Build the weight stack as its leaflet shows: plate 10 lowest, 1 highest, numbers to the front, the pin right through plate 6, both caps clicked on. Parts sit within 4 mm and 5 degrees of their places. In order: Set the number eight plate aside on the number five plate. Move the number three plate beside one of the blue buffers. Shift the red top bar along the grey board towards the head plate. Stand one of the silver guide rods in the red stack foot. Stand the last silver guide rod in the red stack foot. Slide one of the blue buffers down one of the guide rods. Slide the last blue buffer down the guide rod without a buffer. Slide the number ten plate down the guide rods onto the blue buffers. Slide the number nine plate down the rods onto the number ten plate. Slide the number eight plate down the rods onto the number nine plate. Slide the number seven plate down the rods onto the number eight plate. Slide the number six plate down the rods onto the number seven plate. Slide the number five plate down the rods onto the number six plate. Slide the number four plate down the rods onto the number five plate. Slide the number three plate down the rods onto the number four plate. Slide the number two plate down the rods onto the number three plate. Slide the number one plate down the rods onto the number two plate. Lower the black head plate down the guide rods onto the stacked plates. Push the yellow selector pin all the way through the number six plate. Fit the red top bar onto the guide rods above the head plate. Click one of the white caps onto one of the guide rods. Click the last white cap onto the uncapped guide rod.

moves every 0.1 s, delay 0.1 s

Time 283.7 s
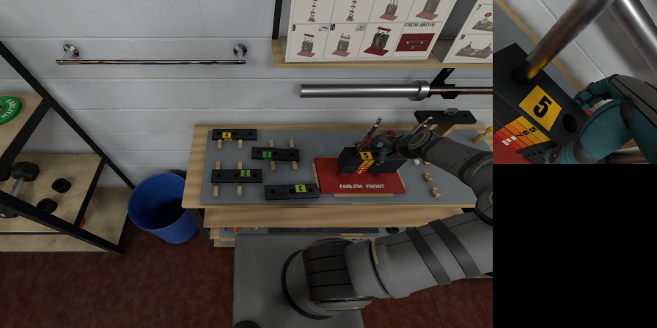C557 R614659362503600501504499600062t513503604i518576605m504578606e592570273 E500557

Ri500502500m499501500
Rt499501500i500498500m499497500
Rt499501500
hold
Rt500501500
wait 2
R499490498
R499482496
R499477488
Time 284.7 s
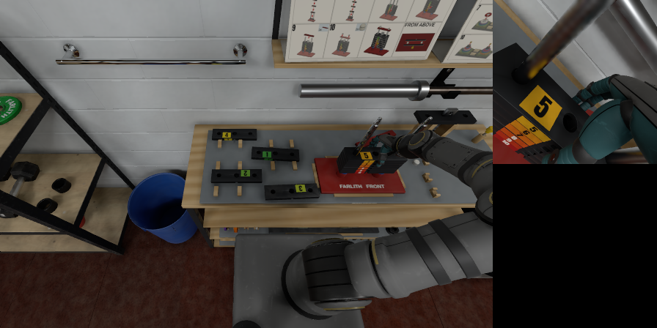C557 R614659362503600501504499600068t513499604i518580605m503580606e591570273 E500557

R499478480
R500483470
R498488463
R494492463
R487495467
